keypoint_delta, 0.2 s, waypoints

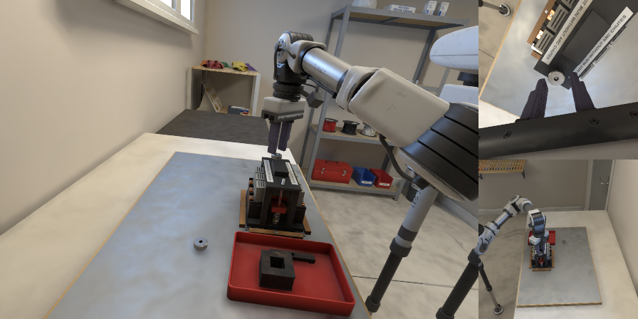R 116 193 580, 0 100 0, -69 0 -72, 34. Base. Camera 364, 4 38 93, 99 -10 0

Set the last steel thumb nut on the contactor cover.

R450480440465500519535500481 B500500500
